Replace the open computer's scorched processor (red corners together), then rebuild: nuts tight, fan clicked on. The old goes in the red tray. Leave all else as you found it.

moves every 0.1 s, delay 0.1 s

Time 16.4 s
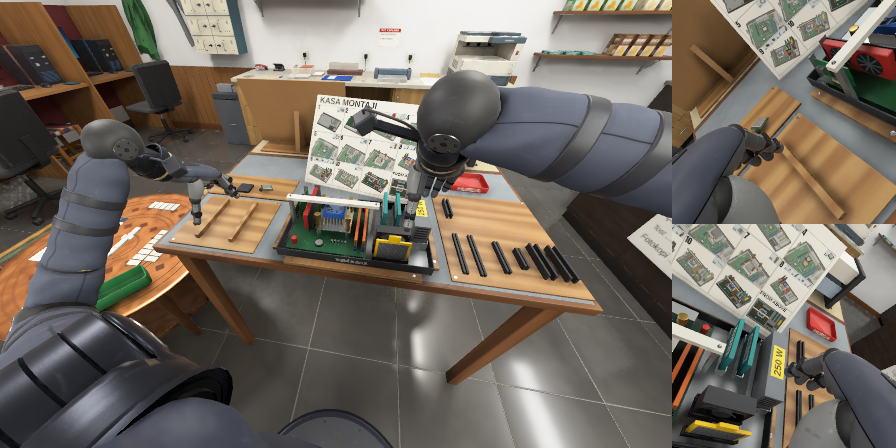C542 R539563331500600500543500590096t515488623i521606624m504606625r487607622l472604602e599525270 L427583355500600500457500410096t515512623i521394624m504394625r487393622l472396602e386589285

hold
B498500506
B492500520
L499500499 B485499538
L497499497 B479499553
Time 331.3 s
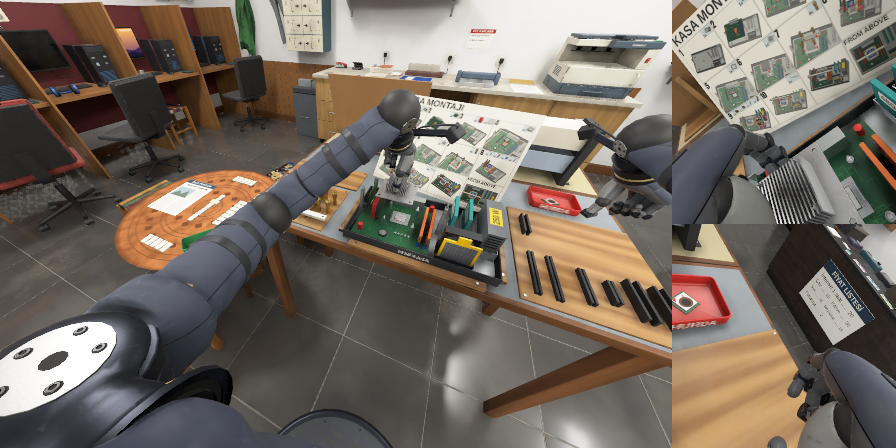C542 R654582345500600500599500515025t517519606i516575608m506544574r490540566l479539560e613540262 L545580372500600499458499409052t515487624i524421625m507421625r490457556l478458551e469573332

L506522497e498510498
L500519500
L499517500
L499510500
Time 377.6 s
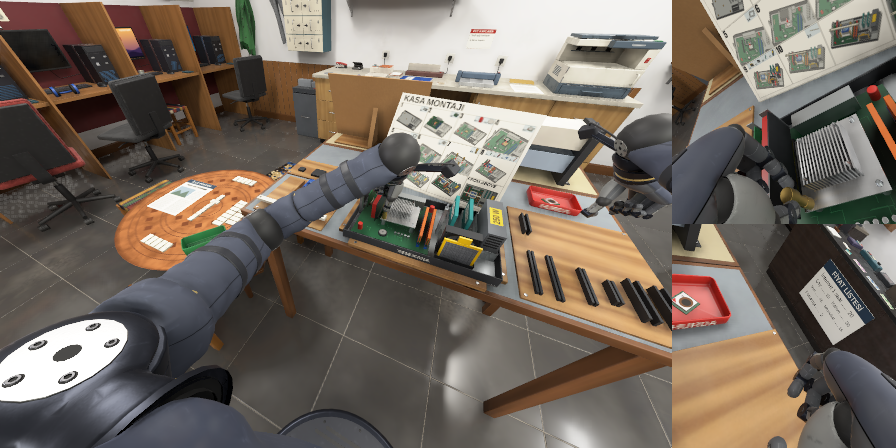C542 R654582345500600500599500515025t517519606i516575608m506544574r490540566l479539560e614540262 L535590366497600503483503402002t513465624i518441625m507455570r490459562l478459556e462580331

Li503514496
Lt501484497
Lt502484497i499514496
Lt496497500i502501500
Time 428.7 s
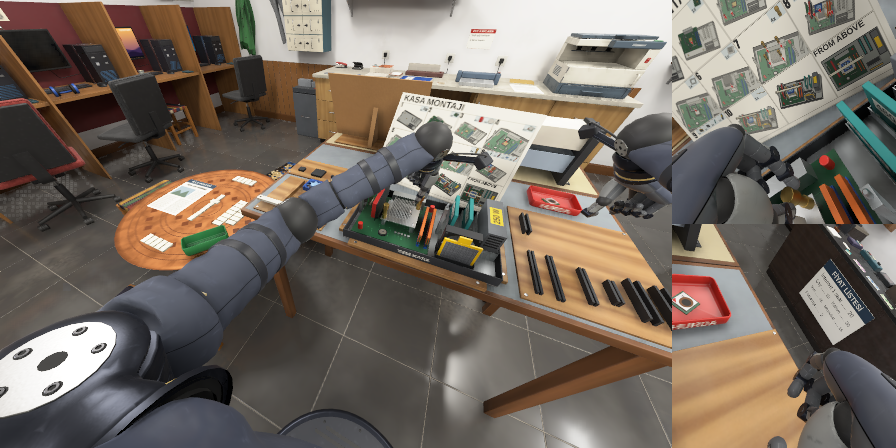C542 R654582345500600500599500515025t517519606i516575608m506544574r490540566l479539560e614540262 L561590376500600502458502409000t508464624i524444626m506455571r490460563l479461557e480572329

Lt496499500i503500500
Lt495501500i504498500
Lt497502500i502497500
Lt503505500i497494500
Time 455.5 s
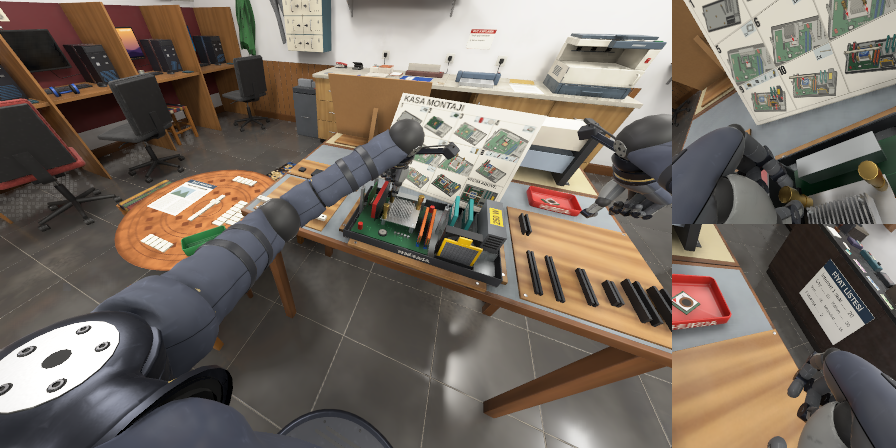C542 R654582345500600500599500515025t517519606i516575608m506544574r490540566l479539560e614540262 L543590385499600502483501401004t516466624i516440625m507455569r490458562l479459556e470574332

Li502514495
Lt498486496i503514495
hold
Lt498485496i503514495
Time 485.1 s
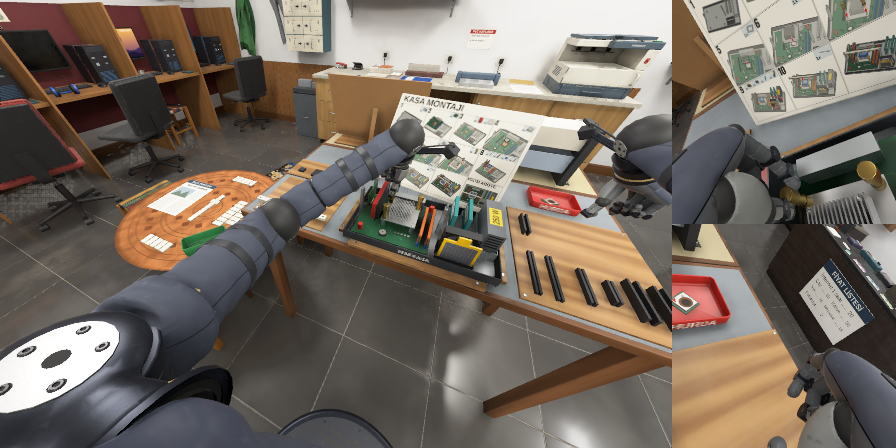C542 R654582345500600500599500515025t517519606i516575608m506544574r490540566l479539560e614540262 L543590385499600502483501401000t506463626i524444626m507455569r490459563l478460556e470574332

Lt497501500i502497500
Lt503505500i498494500
Lt509507500i491493500
Lt512506500i488495500
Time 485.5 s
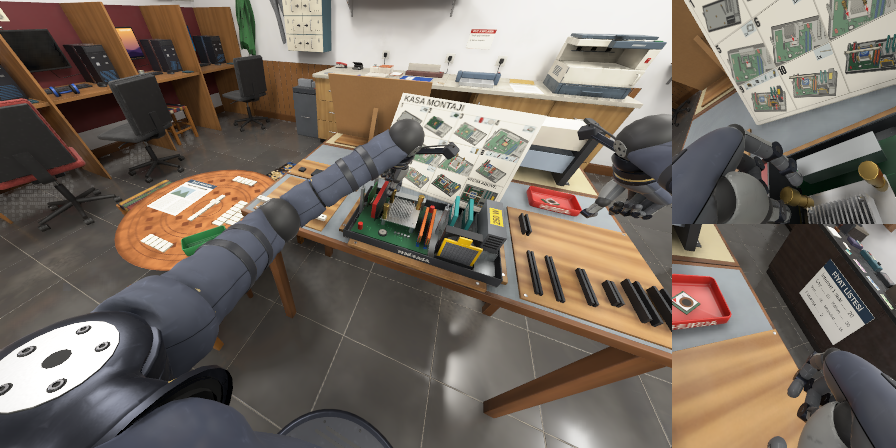C542 R654582345500600500599500515025t517519606i516575608m506544574r490540566l479539560e614540262 L543590385499600502483501401001t502464625i527441625m507455569r490459563l478460556e470574332

Lt510503499i491499500
Lt506495498i496506499
Lt503488497i501513497
Lt501484497i502515497
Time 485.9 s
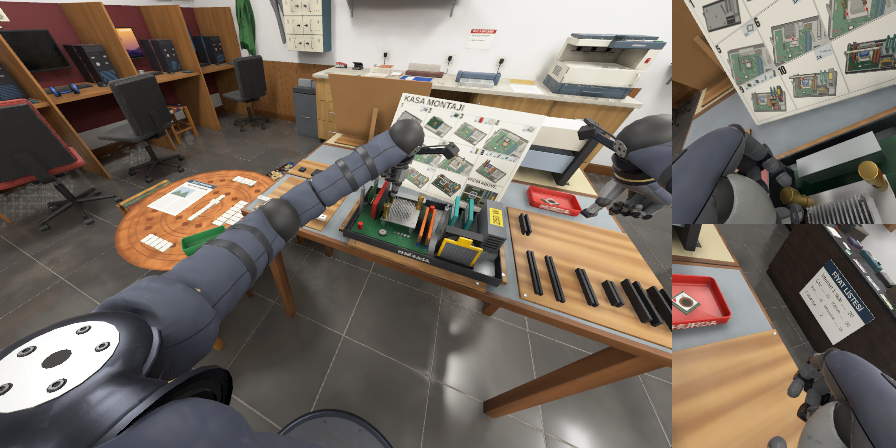C542 R654582345500600500599500515025t517519606i516575608m506544574r490540566l479539560e614540262 L543590385499600502483501401007t515468625i516437625m507455569r490459563l478460556e470574332

Lt498486497i502514497
Li502513496
Lt498486496i503514495
Lt499485496
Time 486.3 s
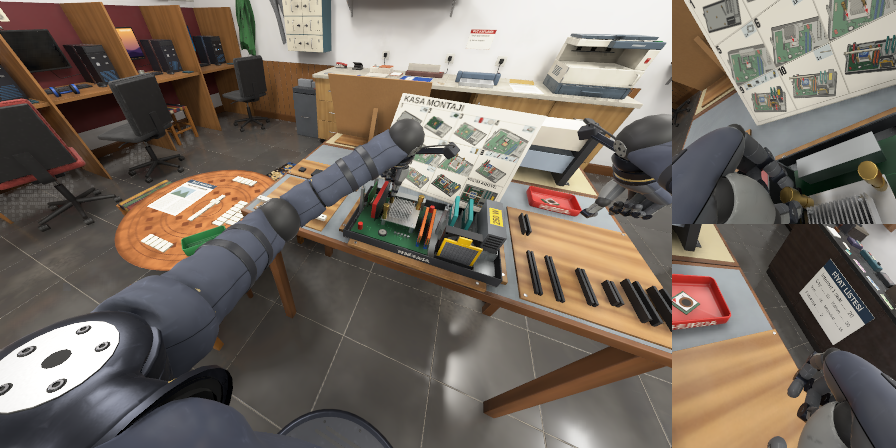C542 R654582345500600500599500515025t517519606i516575608m506544574r490540566l479539560e614540262 L543590385499600502483501401003t514466625i516440626m507455569r490459563l478460556e470574332

Lt499484496i504514495
Lt499483496
Li503514495
Lt502483497i501514496
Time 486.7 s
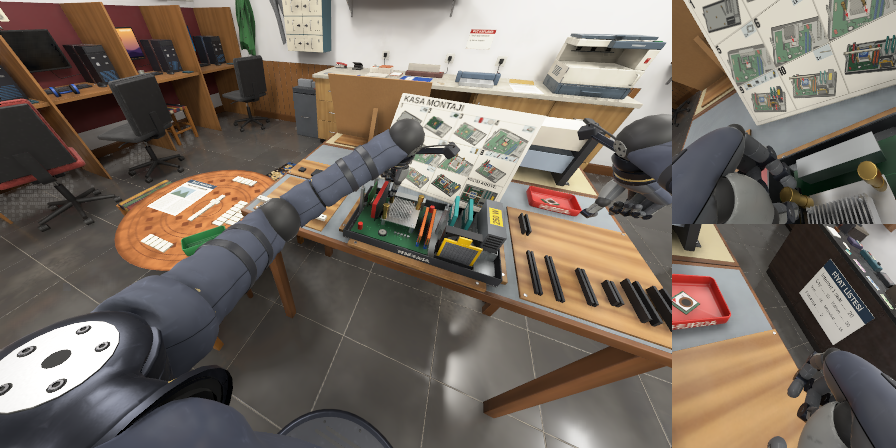C542 R654582345500600500599500515025t517519606i516575608m506544574r490540566l479539560e614540262 L543590385499600502483501401001t510465625i520442626m507455569r490459563l478460556e470574332

hold
Lt497498500i503501500
Lt495500500i504498500
Lt496501500i504497500
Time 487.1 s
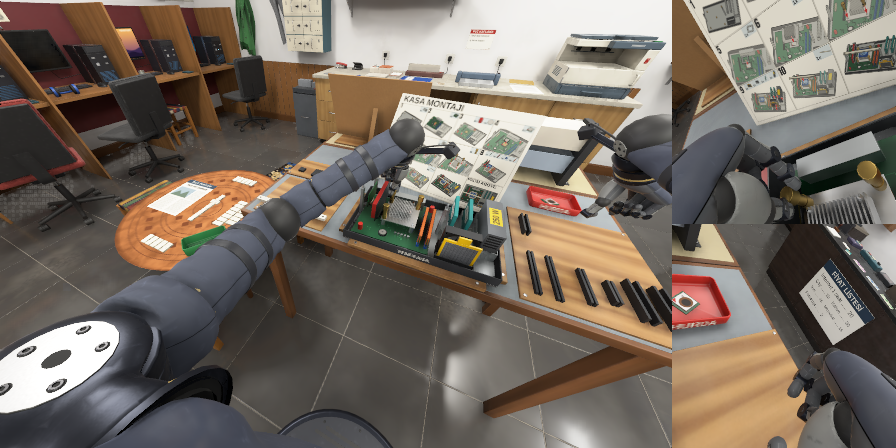C542 R654582345500600500599500515025t517519606i516575608m506544574r490540566l479539560e614540262 L543590385499600502483501401000t505462625i524444626m507455569r490459563l478460556e470574332

Lt500504500i500495500
Lt507506500i494493500
Lt512507500i489494500
Lt512505500i490496500
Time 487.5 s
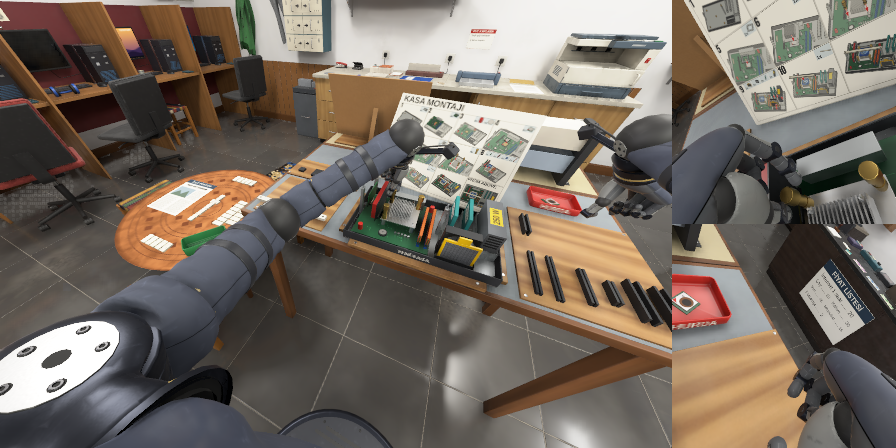C542 R654582345500600500599500515025t517519606i516575608m506544574r490540566l479539560e614540262 L543590385499600502483501401003t504465625i525439626m507455569r490459563l478460556e470574332

Lt507499499i494503499
Lt503490498i499510498
Lt501484496i501515496
Lt498485496i502514496
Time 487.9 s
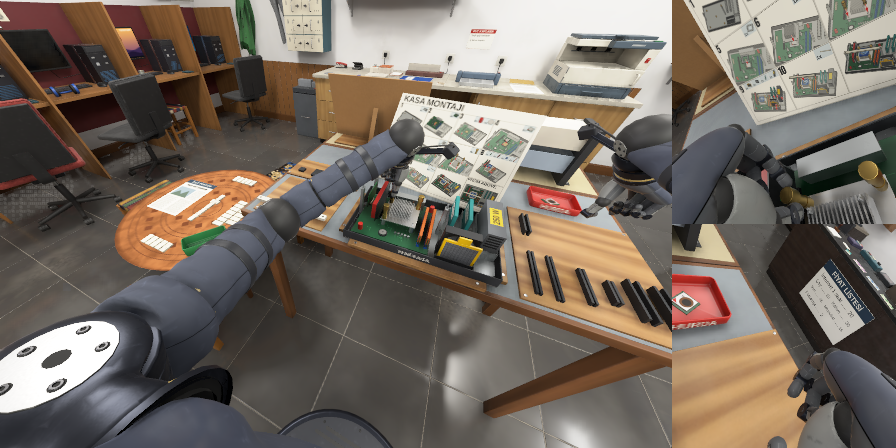C542 R654582345500600500599500515025t517519606i516575608m506544574r490540566l479539560e614540262 L543590385499600502483501401005t515467625i516439625m507455569r490459563l478460556e470574331

hold
Lt498486496
Lt498485496i503514495
Lt499484496i504514495
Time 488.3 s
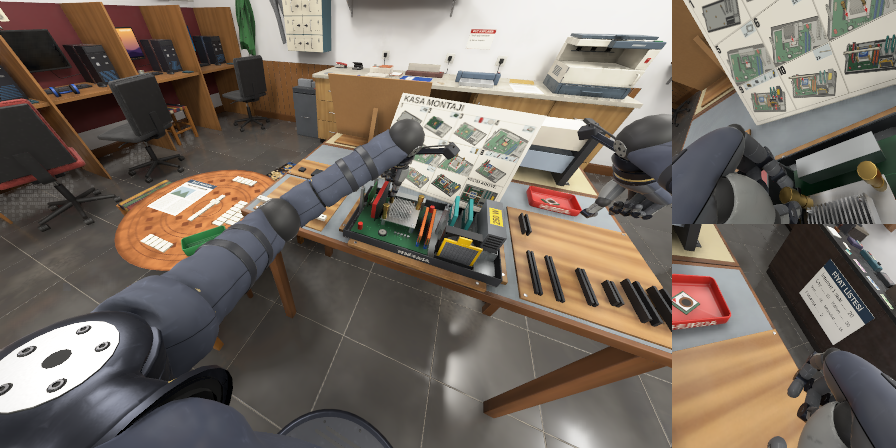C542 R654582345500600500599500515025t517519606i516575608m506544574r490540566l479539560e614540262 L543590385499600502483501401003t513466625i516440625m507455569r490459563l478460556e470574332

Li504514496
Lt500483497i503514496
Li501514496
Lt502483497i500514495
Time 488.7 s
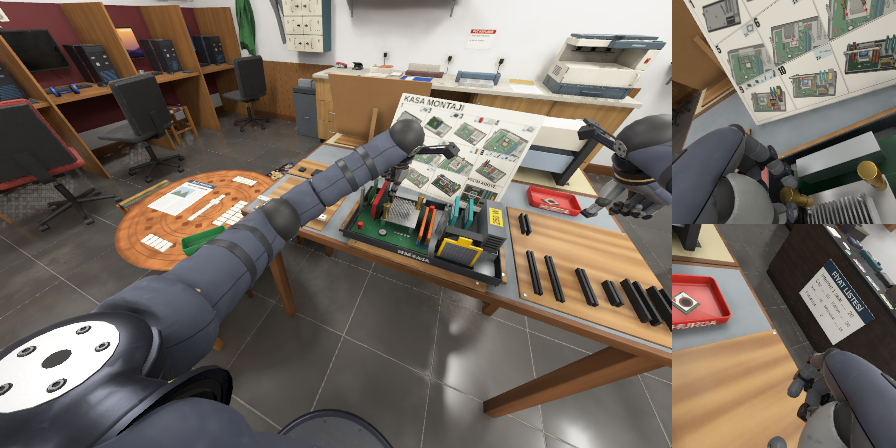C542 R654582345500600500599500515025t517519606i516575608m506544574r490540566l479539560e614540262 L543590385499600502483501401001t509465625i521442626m507455569r490459563l478460556e470574332

Lt496496499i503502499
Lt494498499i505500499
Lt493500499i505499500
Lt498502499i502497500
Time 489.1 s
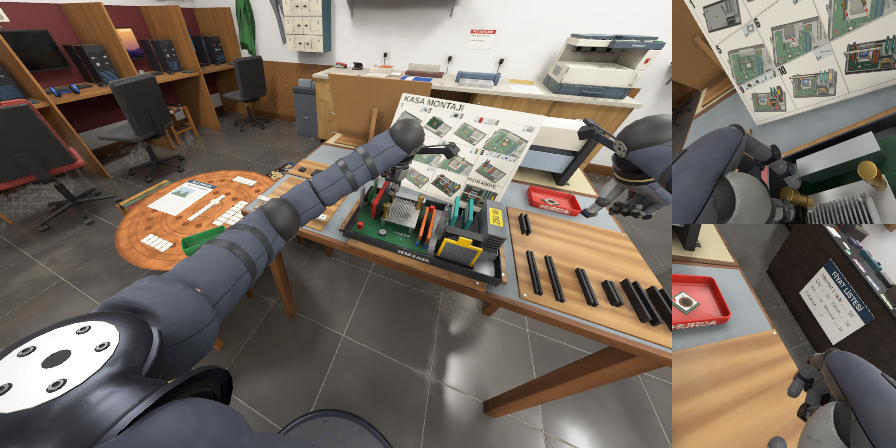C542 R654582345500600500599500515025t517519606i516575608m506544574r490540566l479539560e614540262 L543590385499600502483501401000t505463626i525443625m507455569r490459563l478460556e470574332

Lt504505500i496494500
Lt510507500i490493500
Lt512506500i488495500
Lt509501500i492500500
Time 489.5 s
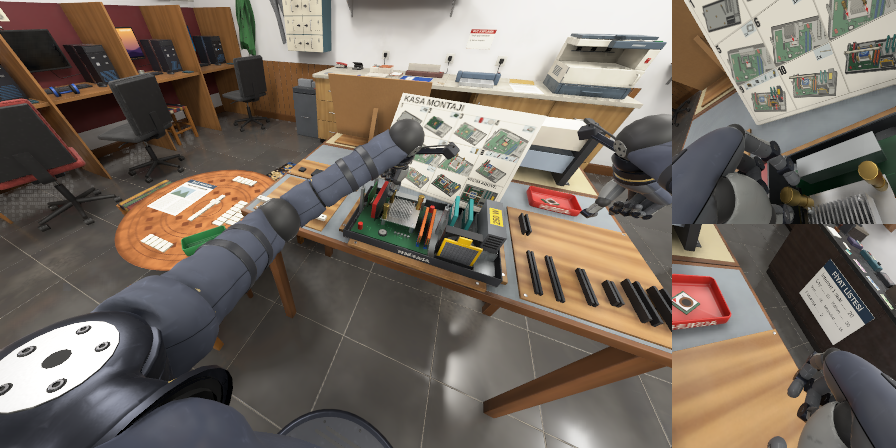C542 R654582345500600500599500515025t517519606i516575608m506544574r490540566l479539560e614540262 L543590385499600502483501401005t506466625i523438625m507455569r490459563l478460556e470574332

Lt505493499i497507499
Lt502486497i501514497
Lt501484496i502515496
L500500500t498486496
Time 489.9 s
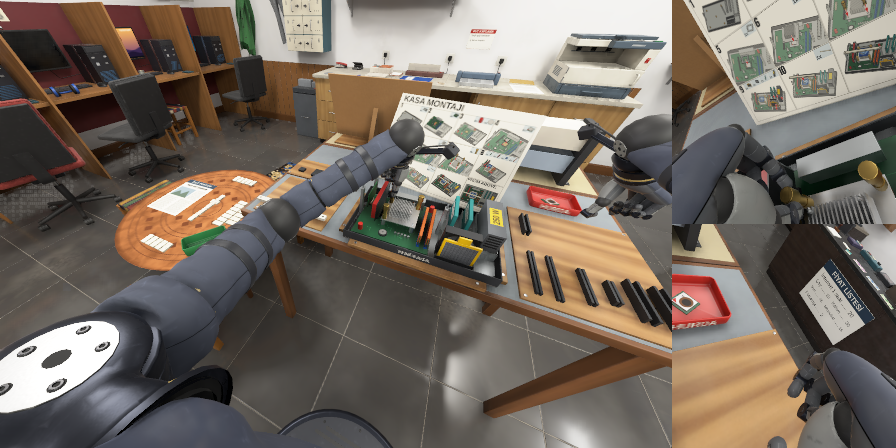C542 R654582345500600500599500515025t517519606i516575608m506544574r490540566l479539560e614540262 L543590385499600502483501401004t515466625i516440625m507455569r490459563l478460556e470574332

Lt498486496i502513496
Lt498485496i503514496
Li504514495
Lt498484496
Lt499483496i504515495
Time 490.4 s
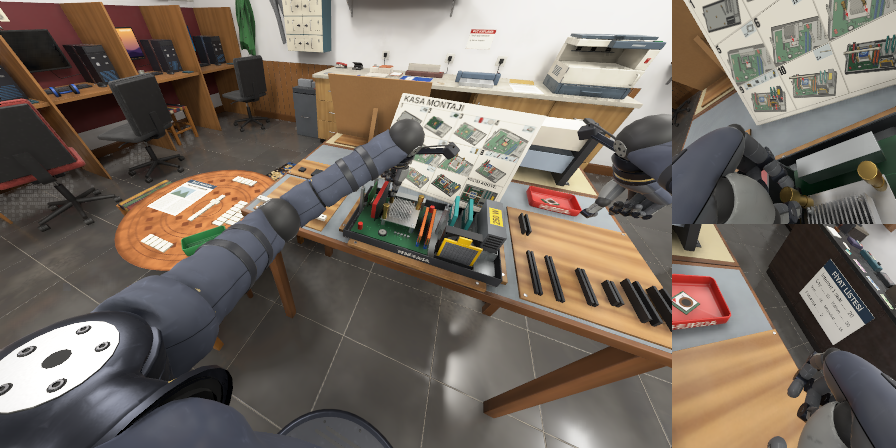C542 R654582345500600500599500515025t517519606i516575608m506544574r490540566l479539560e614540262 L543590385499600502483501401003t513466625i517440626m507455569r490459563l478460556e470574332

hold
Lt499482497
Li499514496
Lt501490498i500507498
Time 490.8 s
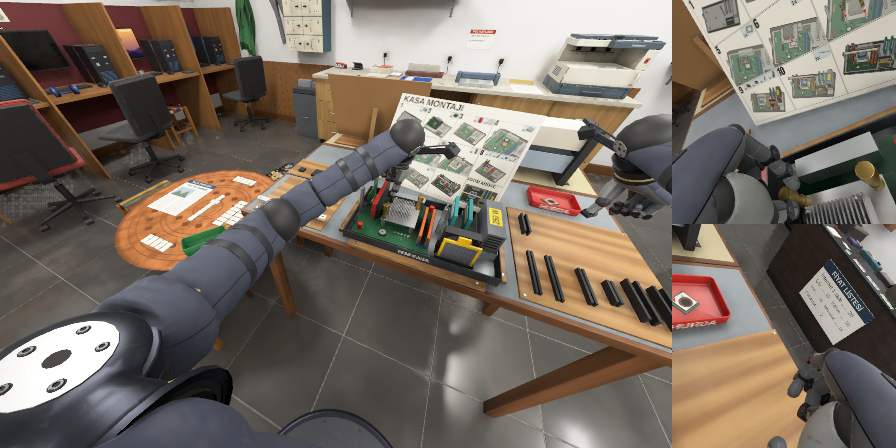C542 R654582346499600500599500515025t517519606i516575608m506544574r490540566l479539560e613540262 L544590384499600502483501401000t511464626i523445625m507455569r490459563l478460556e470574332

Lt496496499i503499500
Lt491500499i505494501
Lt492501499i503493501
Lt499503499i499492501
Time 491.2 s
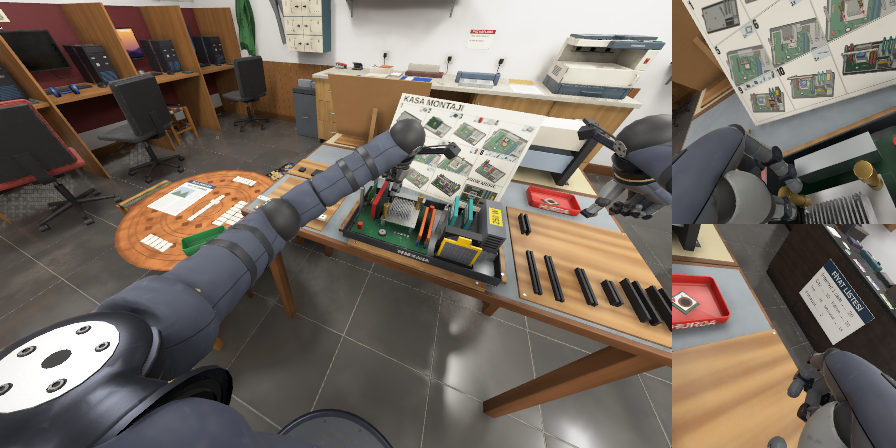C542 R654582345500600500599500515025t517519606i516575608m506544574r490540566l479539560e614540262 L544590384499600501483501401000t506464626i526446625m507455569r490459563l478460556e470574332

Lt507506500i492492500
Lt511506500i489494500
Lt499500500i501501500
Lt502501500i499500500m500501503r500500501
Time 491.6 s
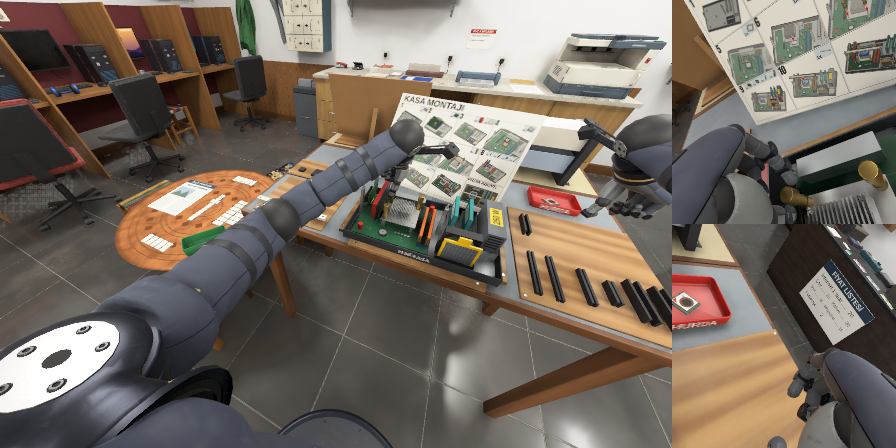C542 R654582345500600500599500515025t517519606i516575608m506544574r490540566l479539560e614540262 L543590385499600502483501401007t509468625i520436625m507455569r490459563l478460556e470574332

Lt505502499i496500500m500501505r500500502l500500502
hold
Lm500500503r500500502
L500495500t501504500i498497500
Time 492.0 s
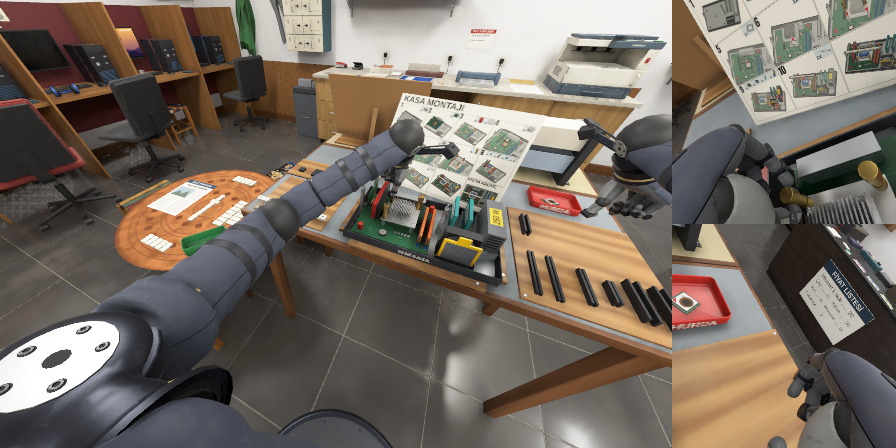C542 R654582345500600500599500515025t517519606i516575608m506544574r490540566l479539560e614540262 L543590385499600502483501401008t514469625i517436626m507456573r490459564l478460558e470574332

L500485500r500501501l501501501
L494476500500501500500t500503500
L480472500500503500500e484487507
L465475500500504500500i500499500
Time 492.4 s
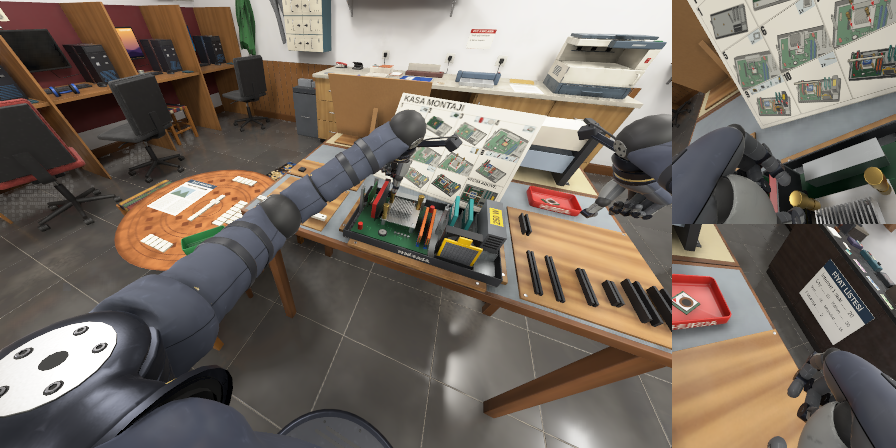C542 R654582345499600500599500515025t517519606i516575608m506544574r490540566l479539560e614540262 L543585385499600502483501402013t515473625i515434626m507456574r490460566l479460559e470571332

L452484501500506500500
L446495501499507500500
L444502501499507500500
L445506501499508500500
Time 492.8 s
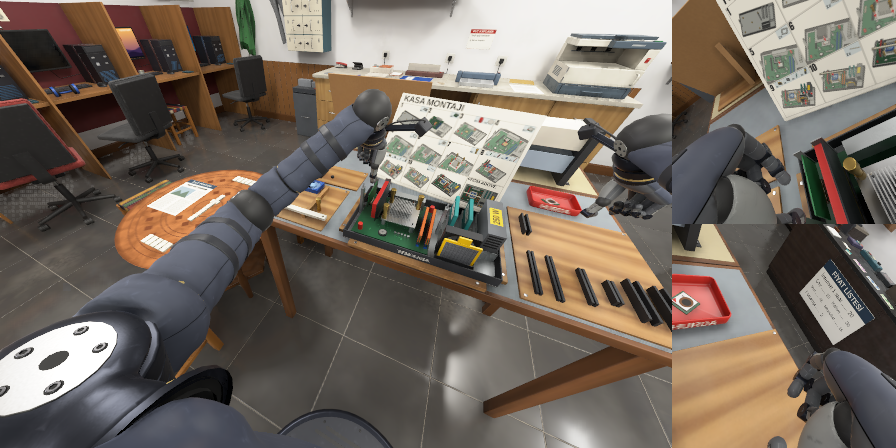C542 R654582345499600500599500515025t517519606i516575608m506544574r490540566l479539560e614540262 L524578385499600502475502403014t515474625i515433626m507456574r490460566l479461559e454571334

L446510501499508500500
L447516501499507500500
L449522501499506500500
L457525501499506500500e454508481
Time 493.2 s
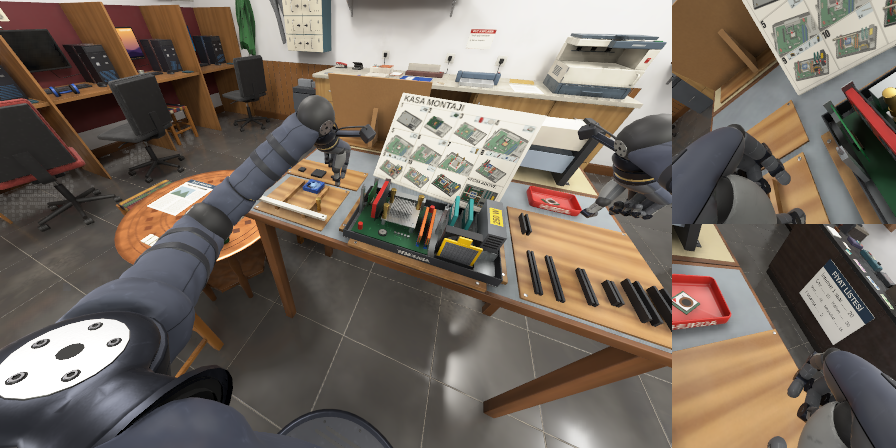C542 R654582345499600500599500515025t517519606i516575608m506544574r490540566l479539560e614540262 L501582385500600501464501407014t515474625i515433626m507456574r490460566l479461559e432577330

L472527500500504499500
L485522500500502500500
L495511500
hold
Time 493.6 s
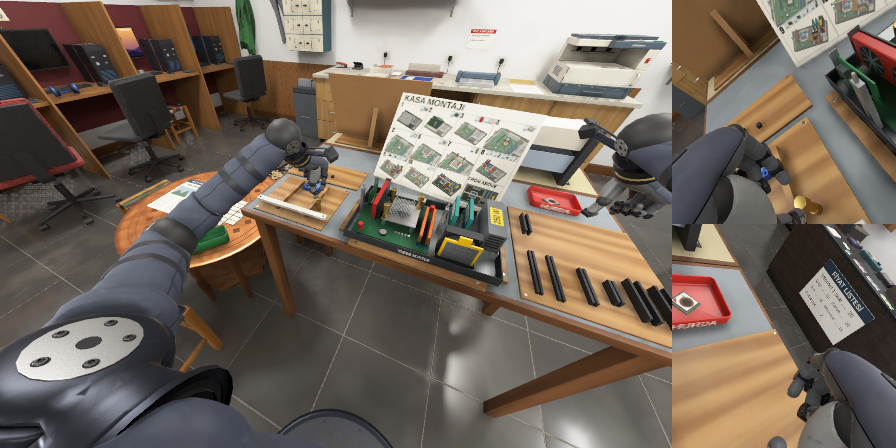C542 R654582345500600500599500515025t517519606i516575608m506544574r490540566l479539560e614540262 L487592385500600501458501409014t515474625i515433626m507456574r490460566l479461559e417580323

hold
hold
L500506500
L500512500499500500500
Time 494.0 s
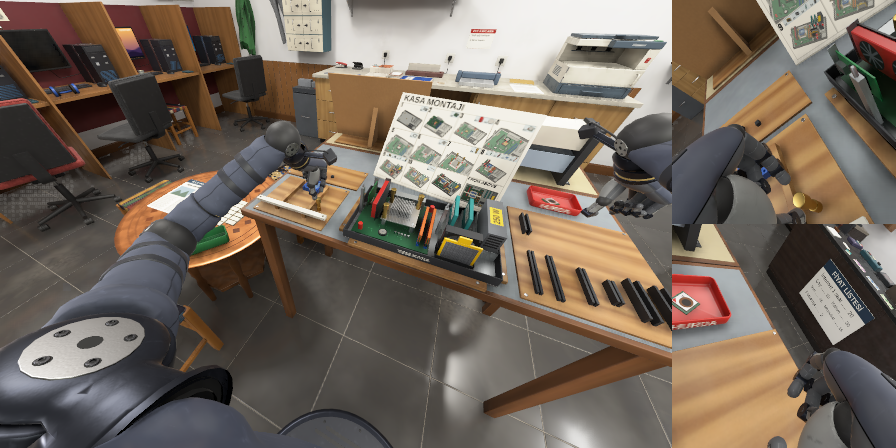C542 R654582345500600500599500515025t517519606i516575608m506544574r490540566l479539560e614540262 L487593385500600501458501409014t515474625i515433626m507456574r490460566l479461559e417580323

L500515500
L500513500
L500508500
hold
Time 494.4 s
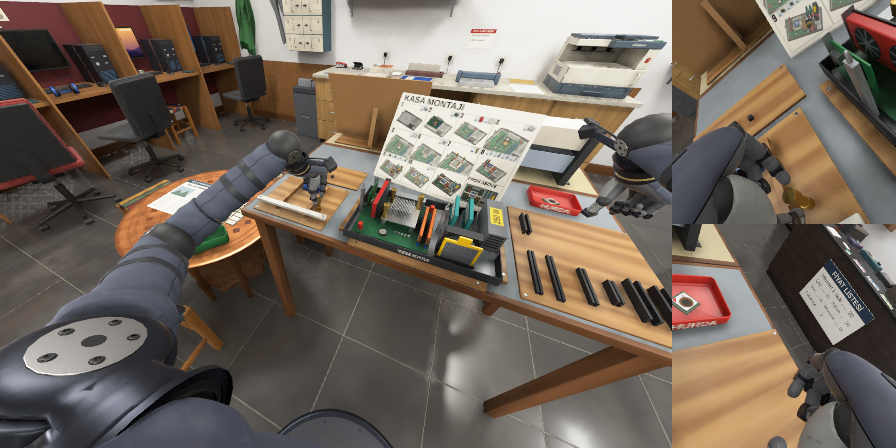C542 R654582345500600500599500515025t517519606i516575608m506544574r490540566l479539560e614540262 L487598385500600500458500409014t515474625i515433626m507456574r490460566l479461559e416582321

hold
hold
Lt500494500i500506500
hold
Li501506500
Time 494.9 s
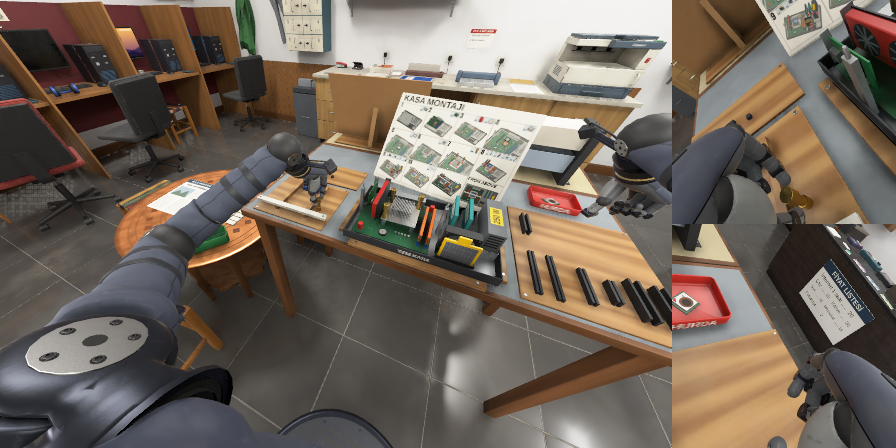C542 R654582345500600500599500515025t517519606i516575608m506544574r490540566l479539560e614540262 L487599385500600500458500409010t515471625i515435626m507456574r490460566l479461559e416582321

Lt500495500i501506500
Lt500495500i501506500
Lt500498499i500503499
Lt501494498i501506498m500500499r500500499l500500499
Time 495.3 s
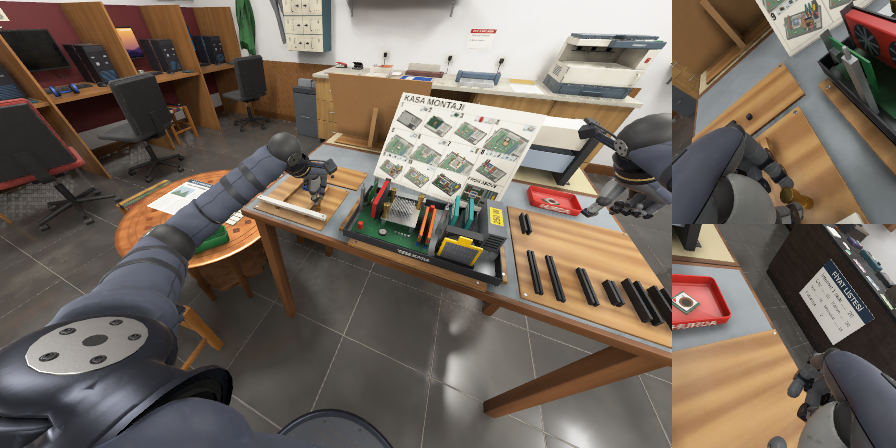C542 R654582345500600500599500515025t517519606i516575608m506544574r490540566l479539560e614540262 L487599385500600500458500409004t515467625i516440626m507456574r490460566l479461559e416582321

Lt501490496i502510496m500500497r500500497l500500497
L500498499t501488496i502511496l501500497
L500494499t501488497i502512496m500500497r500500497
L500491500t501488497m500500497r500500497l501499498
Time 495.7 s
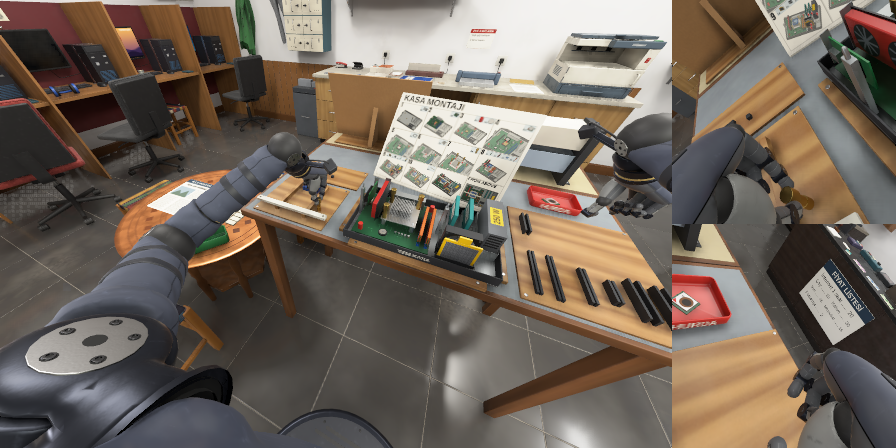C542 R654582345500600500599500515025t517519606i516575608m506544574r490540566l479539560e614540262 L487599385500600500458500409003t515467624i516441625m507456572r490460563l479461557e416582321

L500490500m500500497l500500498
L500492500m500500497r500500497l500500498
L500495500m500500497r500500497l500500498
hold
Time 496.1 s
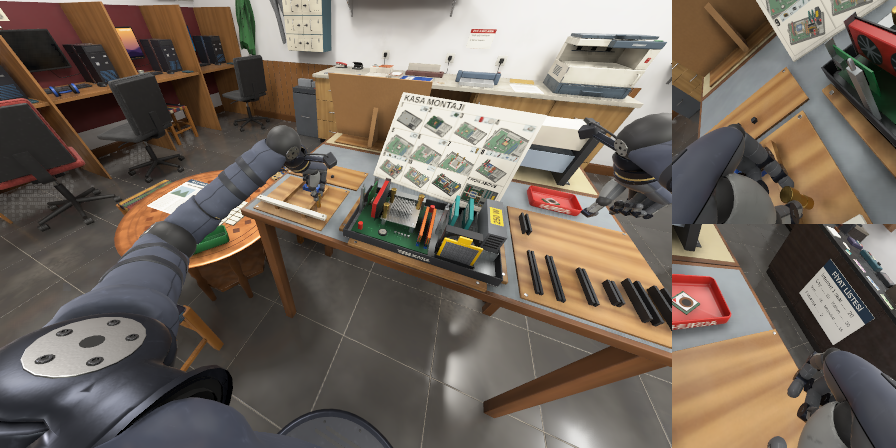C542 R654582345500600500599500515025t517519606i516575608m506544574r490540566l479539560e614540262 L487595385500600500458500409003t515466624i516441626m507456568r490460560l479460554e416581322

Lm500500497r500499498l500499498
hold
L504495498m500500497r500499498l500499498
L510486495
L521477491
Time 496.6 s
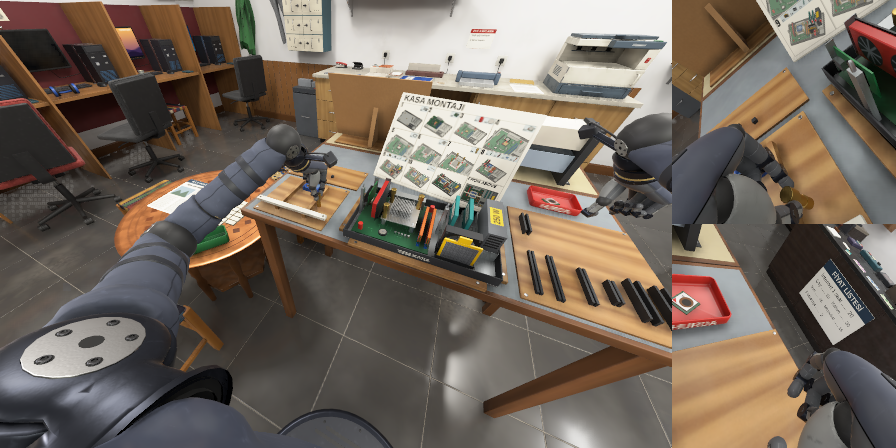C542 R654582345500600500599500515025t517519606i516575608m506544574r490540566l479539560e614540262 L488594385500600500458500409003t515466624i516441626m507456565r490459557l478459552e417581322

L532473487m500499499r499498499l500499500
L540474484501500500500
L543477482
L544479481
